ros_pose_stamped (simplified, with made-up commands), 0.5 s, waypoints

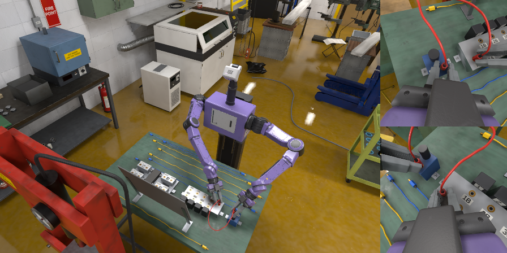R 591 243 909, 40 58 -71, 82 -57 0, 23. L 595 358 921, 62 -32 -72, -48 -88 -2, 23. Base. Camera 1423 556 2244, -64 -42 -64, -56 83 2
right_pose: {position: {x: 0.5905, y: 0.2427, z: 0.9085}, orientation: {x: -0.819, y: -0.427, z: -0.339, w: 0.178}}
right_gripper: {position: 0.0227}
left_pose: {position: {x: 0.5946, y: 0.3581, z: 0.9208}, orientation: {x: 0.898, y: -0.231, z: 0.365, w: 0.084}}
left_gripper: {position: 0.0226}
base: {forward: 0.0000, left: 0.0000, turn_left: 0.000}

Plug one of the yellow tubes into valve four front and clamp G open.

right_pose: {position: {x: 0.5649, y: 0.1817, z: 0.9462}, orientation: {x: -0.825, y: -0.461, z: -0.296, w: 0.139}}
left_pose: {position: {x: 0.5768, y: 0.3673, z: 0.9401}, orientation: {x: 0.897, y: -0.237, z: 0.365, w: 0.081}}
base: {forward: -0.0001, left: 0.0000, turn_left: 0.001}
